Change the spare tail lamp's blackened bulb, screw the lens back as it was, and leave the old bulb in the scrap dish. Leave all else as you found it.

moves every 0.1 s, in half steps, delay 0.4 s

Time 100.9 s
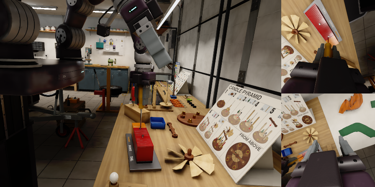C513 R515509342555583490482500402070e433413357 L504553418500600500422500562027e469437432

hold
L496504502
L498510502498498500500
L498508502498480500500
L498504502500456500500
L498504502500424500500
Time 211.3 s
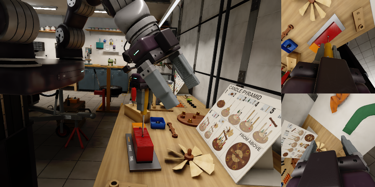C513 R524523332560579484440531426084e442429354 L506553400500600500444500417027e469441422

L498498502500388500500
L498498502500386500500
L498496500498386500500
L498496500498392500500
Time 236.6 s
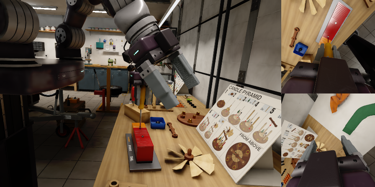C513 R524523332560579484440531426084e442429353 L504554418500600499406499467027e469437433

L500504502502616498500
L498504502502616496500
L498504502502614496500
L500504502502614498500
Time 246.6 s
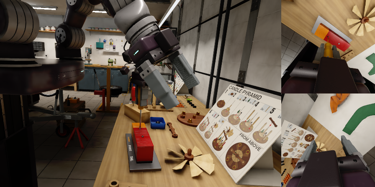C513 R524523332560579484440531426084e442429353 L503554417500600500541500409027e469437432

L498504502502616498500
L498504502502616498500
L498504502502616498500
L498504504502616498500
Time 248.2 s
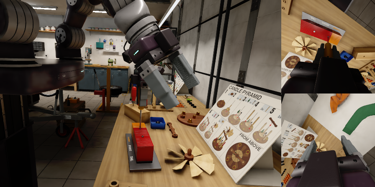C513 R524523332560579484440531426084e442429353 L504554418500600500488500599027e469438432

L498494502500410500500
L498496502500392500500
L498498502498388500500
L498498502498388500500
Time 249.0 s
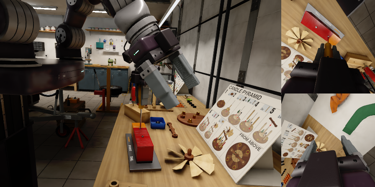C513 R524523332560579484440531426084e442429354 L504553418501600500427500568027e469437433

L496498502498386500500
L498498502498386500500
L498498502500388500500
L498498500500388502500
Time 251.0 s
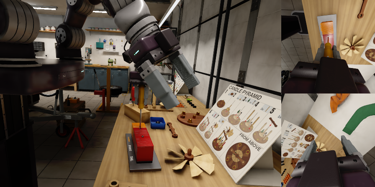C513 R524523332560579484440531426084e442429354 L504553417500600500599500488027e469437432

L498510500500504500500
L496508502500520500500
L496504502500544498500
L496504502500576500500
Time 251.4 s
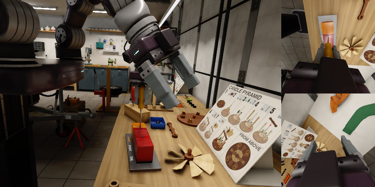C513 R524523332560579484440531426084e442429354 L504554417500600500599500489027e469437432

L498504502500600500500
L496504502500610500500
L496504502502614500500
L496504502502616498500
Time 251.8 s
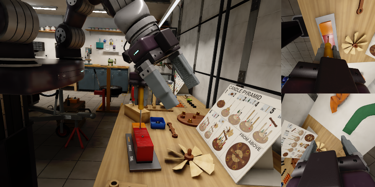C513 R524523332560579484440531426084e442429353 L504554417500600500591500458027e469438432

L496504502502614500500
L498504502502614500500
L498504504502614500500
L496504504500614498500
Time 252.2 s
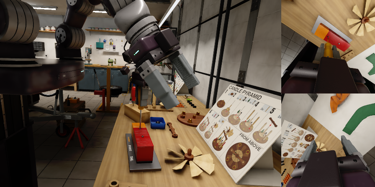C513 R524523332560579484440531426084e442429353 L504554417500600500532500405027e469438432

L496504504502614498500
L498504502502616498500
L498504502502616500500
L498504502502614500500
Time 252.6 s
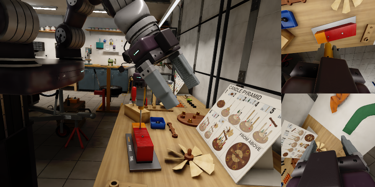C513 R524523332560579484440531426084e442429353 L504554418500600499451499413027e469438432

L498504502502614498500
L498504502502614498500
L498504502502614498500
L498504502502614498500
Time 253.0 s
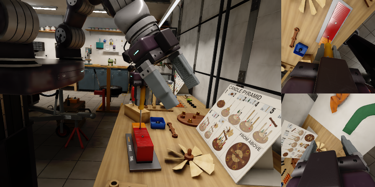C513 R524523332560579484440531426084e442429353 L504554418499600500403499478027e470438432

L498504502502616498500
L498504502500616498500
L498504502500614498500
L498504502500614498500
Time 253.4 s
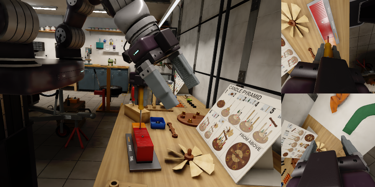C513 R524523332560579484440531426084e442429353 L504554418500600500418500557027e470438432

L498504500502606498500
L498498500502562498500
L498492502500510498500
L498492504498454500500
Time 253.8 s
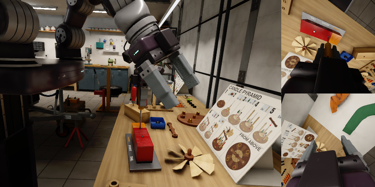C513 R524523332560579484440531426084e442429353 L504554418500600500488500599027e470438432

L498494502498412500500
L498496502498392500500
L498498502500390500500
L496498502500390502500
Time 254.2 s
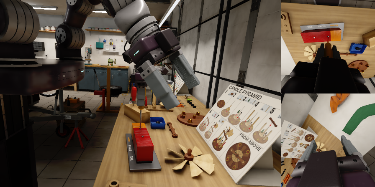C513 R525523332559579484440531426084e442429353 L504553418500600500500500600027e469437432

L496498500498390502500
L498498502498390500500
L498498502500390500500
L496498502500390500500
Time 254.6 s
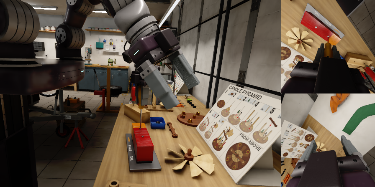C513 R524523332560579484440531426084e442429354 L504553418500600500435500576027e469437432

L496498500498390500500
L498498500498390502500
L498498502498390502500
L498500502498388500500
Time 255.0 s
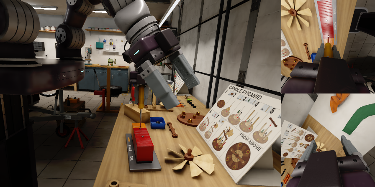C513 R524523332560579484440531426084e442429354 L504553418500600501400500495027e469437432

L496500500498388500500
L496498500500390500500
L498496500500390502500
L498498500498390500500
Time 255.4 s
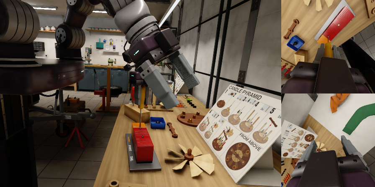C513 R524523332560579484440531426084e442429353 L504553418500600500435500424027e469437433

L498498500498390500500
L498498500498390500500
L498498500498388500500
L498498502498388500500
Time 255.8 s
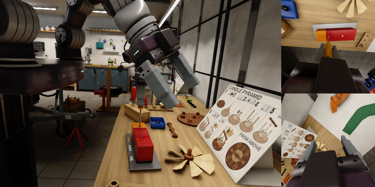C513 R524523332560579484440531426084e442429354 L503553418500600500511500401027e469437432

L498498502498396500500
L498498500500424500500
L498500500500454500500
L498504500500466500500
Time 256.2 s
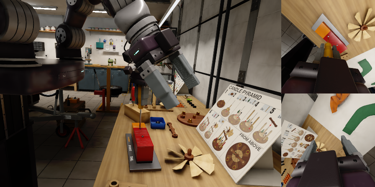C513 R524523332560579484440531426084e442429354 L503553418500600500580500440027e469437432

L498508502500470500500
L498508502500490500500
L498504502500520500500
L498504502500560500500
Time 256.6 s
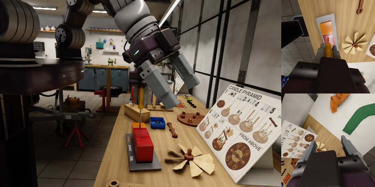C513 R524523332560579484440531426084e442429354 L503554417500600500598500480027e469437432

L498504502500592500500
L496504502500608500500
L496504502502612500500
L496504502502614500500
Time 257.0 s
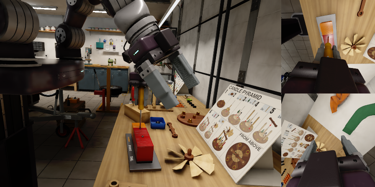C513 R524523332560579484440531426084e442429353 L504554417500600500594500467027e469438432

L496504502502614500500
L496504502502612500500
L496504504502612500500
L498504504500612500500
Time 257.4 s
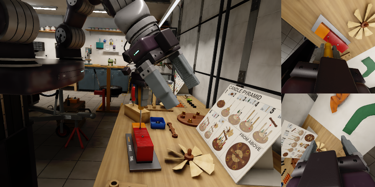C513 R524523332560579484440531426084e442429353 L504554417500600500542500409027e469438432

L498504504502612500500
L498504502502614498500
L496504502502614498500
L498504502502612498500
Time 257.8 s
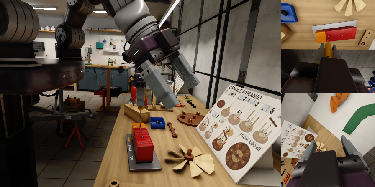C513 R524523332560579484440531426084e442429353 L504554418500600499463499407027e470438432

L498504502502612498500
L498504502502614498500
L498504502502614498500
L498504502502614498500
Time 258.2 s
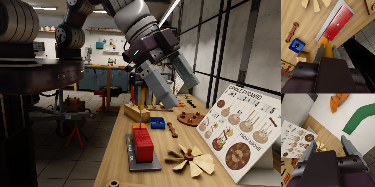C513 R524523332560579484440531426084e442429353 L504554418500600500407500463027e470438432

L498504502502606498500
L498504502502570498500
hold
L498504502500510500500
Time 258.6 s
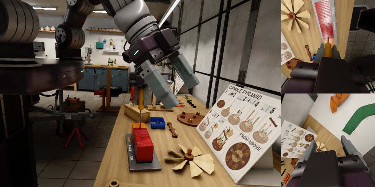C513 R524523332560579484440531426084e442429353 L504554418500600500409500541027e469438432

hold
hold
L498498502500496500500
L498486502500488500500
